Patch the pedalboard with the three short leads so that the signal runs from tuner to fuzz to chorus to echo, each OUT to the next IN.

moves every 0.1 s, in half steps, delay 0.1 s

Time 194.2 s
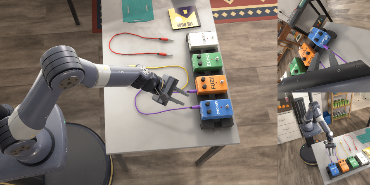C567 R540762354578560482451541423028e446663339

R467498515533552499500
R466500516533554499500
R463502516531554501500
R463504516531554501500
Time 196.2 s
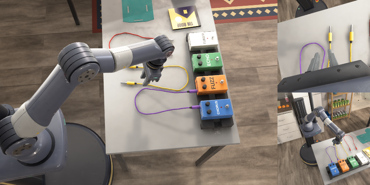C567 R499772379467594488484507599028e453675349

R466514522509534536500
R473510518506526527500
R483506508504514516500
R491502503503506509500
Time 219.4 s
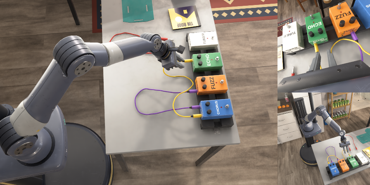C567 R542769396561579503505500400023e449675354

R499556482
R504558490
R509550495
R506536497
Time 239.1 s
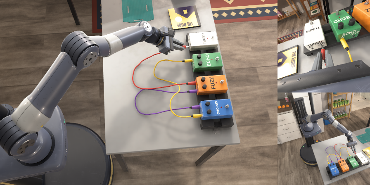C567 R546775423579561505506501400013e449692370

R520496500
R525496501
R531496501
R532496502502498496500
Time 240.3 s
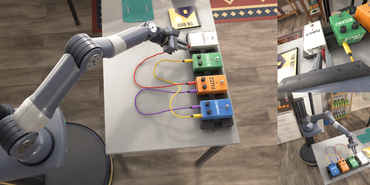C567 R550775423578562505506500400013e451695370

hold
R501494499
R499494499500500497510
R499494499500500497500
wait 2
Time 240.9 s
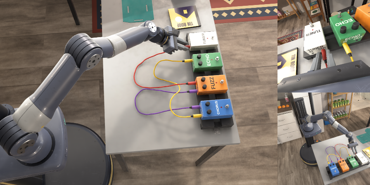C567 R550774423579561505506500400023e451695370

hold
hold
R486476497
R472450497
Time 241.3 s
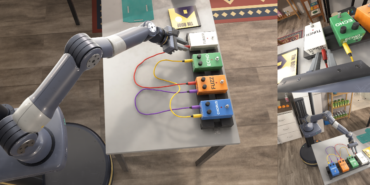C567 R550774423579561505506500400023e451695370

R456420498501496499500
R449404496501494499540
R448392495503494497540
R451388495506494494540
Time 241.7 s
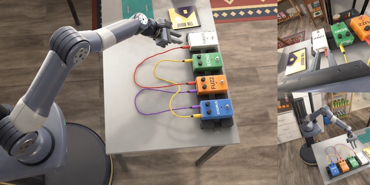C567 R540756423580560508509501400028e444680366

R458384496507496493538
R468388498509496492500
R476406498509498492500
R484428498509498495500
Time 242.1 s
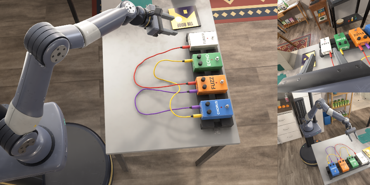C567 R532731422583554515513507401064e433664358

R492458500
R497480497501500499500
R499492499
hold
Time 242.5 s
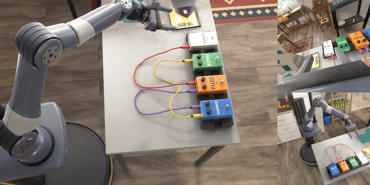C567 R530724422584552517514509401070e429660355

hold
hold
hold
hold
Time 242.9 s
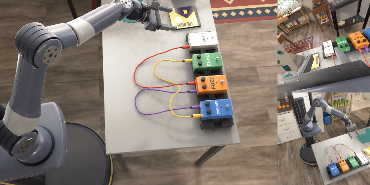C567 R530724422584552517514509401070e429659355

hold
hold
hold
hold
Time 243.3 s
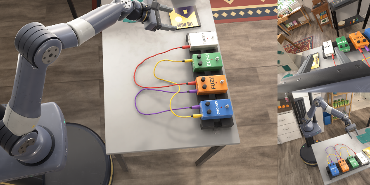C567 R530724422584552517514509401070e429659355

done
